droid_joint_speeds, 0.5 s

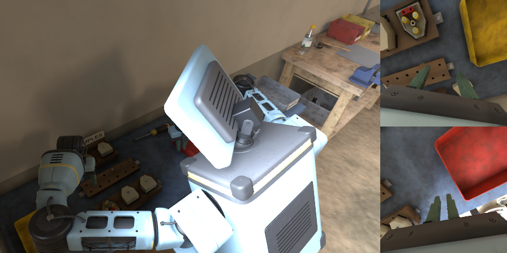R joints 122 21 -90 110 94 -90 107, 421 -36 97, -1 0 -100, -30 -95 0, 15. L joints 131 60 -106 97 -83 86 4, 513 371 83, -3 0 -100, 53 85 -2, 64. Torso joints 391. Base. Camera -166 515 973, 52 -52 -68, -66 -75 7

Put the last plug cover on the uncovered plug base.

[0.00, 0.00, 0.00, 0.00, 0.00, 0.00, 0.00, 0.86, -0.24, -0.49, 0.12, -1.09, 0.03, -0.04, -1.62, 0.42, 0.000, 0.000, 0.000, 0.000]
